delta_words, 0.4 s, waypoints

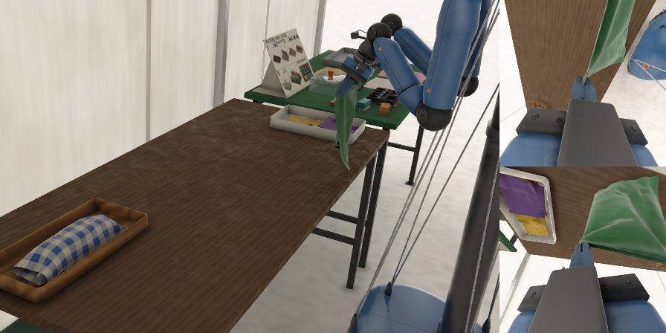R 421 528 2082, -38 91 14, -7 13 -99, 2. L 340 529 1879, -38 91 15, 85 41 -34, 5. Base. Camera 1632, 3 40 92, 100 -7 0

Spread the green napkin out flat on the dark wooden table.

R right 4 up 1 near 2 tipaway 0 close 2 L right 3 up 2 near 2 tipaway 0 close 4 B499500500
